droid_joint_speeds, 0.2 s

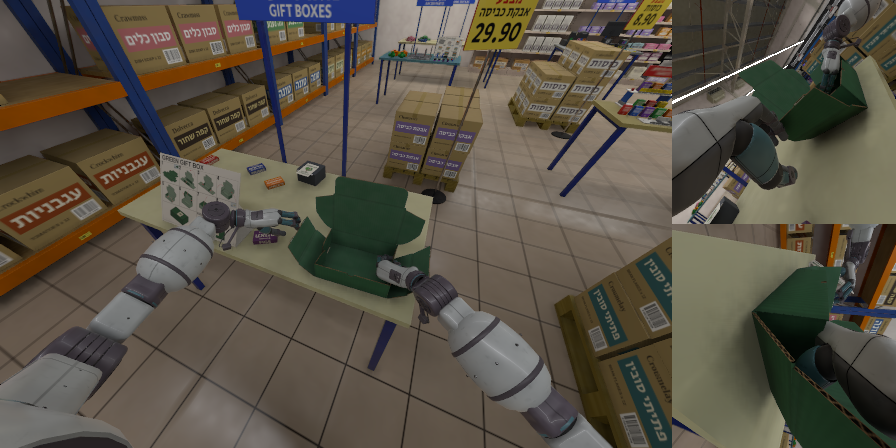R joints 26 37 -36 110 20 -31 -51, 672 -124 811, 82 -15 -55, 18 98 0, 0, tips 21 46 152, 31 63 155, 7 63 152. L joints 38 42 -20 82 113 -58 -93, 730 275 873, 41 -45 -79, -14 83 -55, 50, tips 21 -23 153, 30 -93 154, 5 -93 154. Torso joints 522. Base. Head 8 45. Camera 161 13 1499, 70 10 -71, 14 -99 0

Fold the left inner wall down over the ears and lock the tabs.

[0.00, 0.00, 0.00, 0.01, -0.01, -0.01, 0.00, 1.00, 0.000, 0.000, 0.000, 0.000, 0.000, 0.000, 0.000, 0.000, 0.000, 0.07, -0.03, -0.15, 0.13, -0.05, 0.07, 0.00, 0.58, 0.000, 0.000, 0.000, 0.000, 0.000, 0.000, 0.000, 0.000, 0.000, -0.002, 0.000, 0.000, 0.00, 0.00, 0.00]
